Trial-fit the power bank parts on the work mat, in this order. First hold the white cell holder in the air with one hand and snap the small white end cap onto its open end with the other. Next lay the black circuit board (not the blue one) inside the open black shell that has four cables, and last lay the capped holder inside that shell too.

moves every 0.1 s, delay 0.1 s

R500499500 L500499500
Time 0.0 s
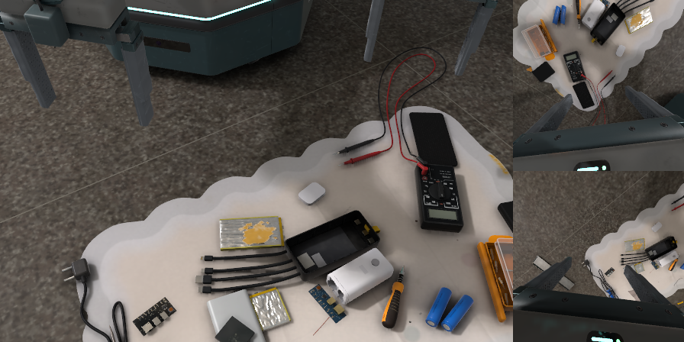C551 R455616369500600500597500477128e394552427 L569627408500600500403500523128e626559470

R500499500500504500500 L499501497500499500500
R500499501500509500500 L497505491500497500500
R499499501500520500500 L493512481500493500500
R499499501500531500500 L489520470500489500490
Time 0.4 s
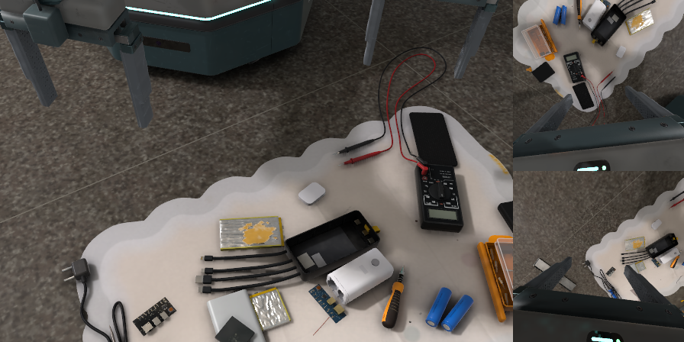C551 R455616369500600500596500471128e394552427 L568628406500600500402500521128e626561469

R500499500500541500500 L486527460500485500500
R500499500500547500500 L484531454499483499500
R500499500499550500500 L483533451499482499500
R500499501499551500500 L483533450499481499500
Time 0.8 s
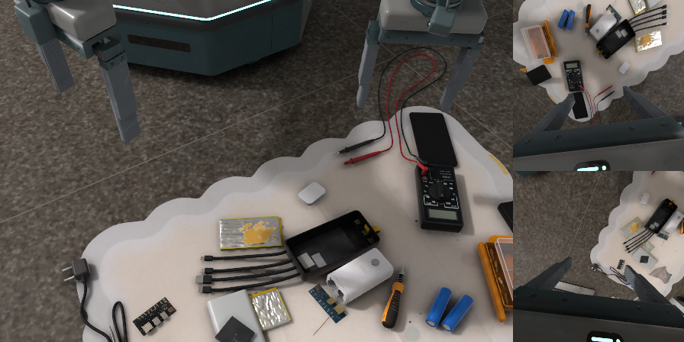C551 R455616369500600500571501429128e394552427 L564638393500600501400500504118e618579459

R500499501500551500500 L483533450499481500500
R500499501500551500500 L483534450499481500500
R500499500500552500500 L483534450499481499500
R500499500500552500500 L483534449499481499500
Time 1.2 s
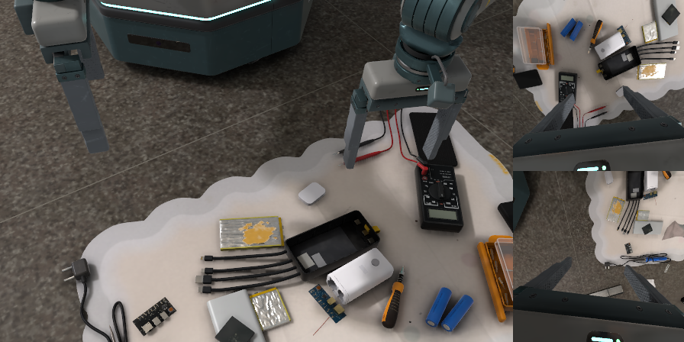C551 R455616369500600500516500401128e394552427 L558650375499600501402499481118e605593447

R499499500500552500500 L483533449498482499500
R499499501499551500500 L484533449498482499500
R499498501499551500500 L485533454498483499500
R500498501499552500500 L488531460499485499500
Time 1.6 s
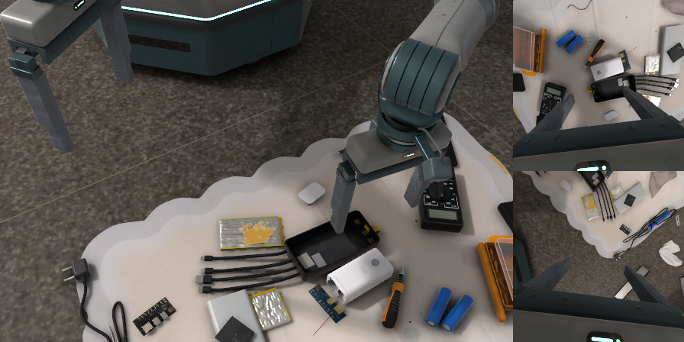C551 R455616369500600500455500410128e394552427 L552662358500600501408500460118e589601435

R500499500500550500500 L491528471498489499500
R500499501500547500500 L495524482
R500499501500540500500 L498519491498497500500
R500499501500530500500 L500513496
